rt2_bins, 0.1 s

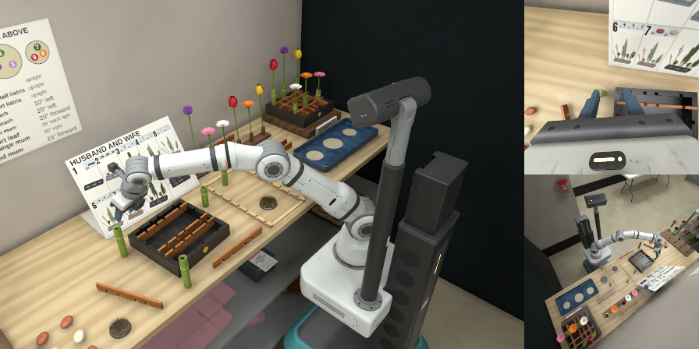R 593 547 166, 47 12 -87, 23 -97 -1, 44. Base. Camera -425 988 1034, 56 -59 -58, -74 -67 -2

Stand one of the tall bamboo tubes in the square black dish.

0 128 135 131 131 121 154 153 128 128 128
